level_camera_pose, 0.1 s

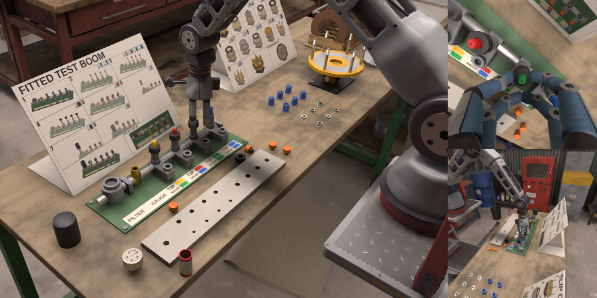R -45 678 1014, 0 100 0, -4 0 100, 22, tips 18 -19 146, 18 19 146, -18 3 141, -18 -6 142. Base. Camera 1576, 2 61 79, 100 -3 0
R489670504500600500496500600022t500500500i500500500m500500500r500500500 B500500500

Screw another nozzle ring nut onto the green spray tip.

R488670501500600499546500589007t500533482i500455470m500471479r500530479
